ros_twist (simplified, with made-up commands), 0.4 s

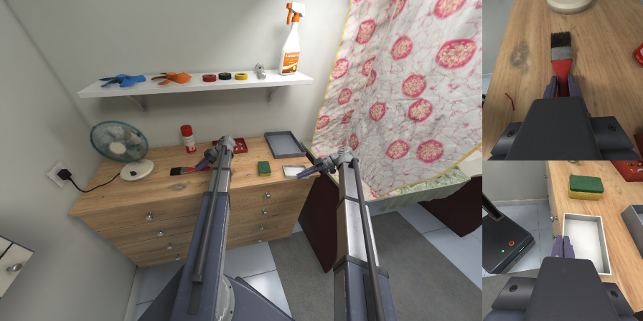R 708 119 871, -41 66 -62, 85 53 0, 2. L 453 623 867, -53 56 -64, 73 68 0, 22. Camera 32 47 1490, 64 42 -65, 55 -84 0

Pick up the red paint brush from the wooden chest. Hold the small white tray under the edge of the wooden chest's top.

right_twist: {linear: {x: -0.033, y: -0.012, z: 0.025}, angular: {x: 0.14, y: 0.04, z: 0.05}}
right_gripper: {position: 0.000}
left_twist: {linear: {x: 0.000, y: 0.010, z: 0.027}, angular: {x: 0.00, y: 0.20, z: -0.40}}
left_gripper: {position: 0.001}
